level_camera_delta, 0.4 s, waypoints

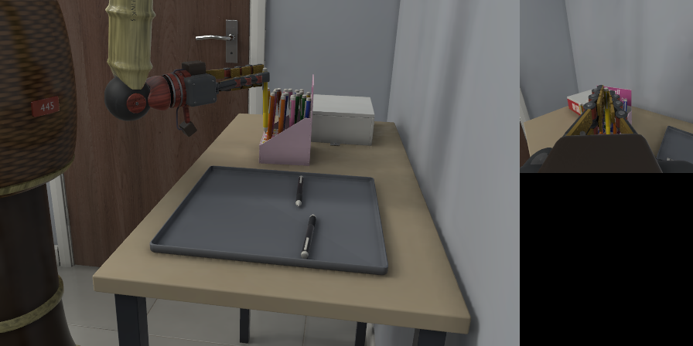R 0 160 1026, 83 -6 56, 56 2 -83, 9. Base. Camera 347, 1 34 94, 100 -2 0

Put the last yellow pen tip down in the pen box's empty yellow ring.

R503526502500500500491 B500500500
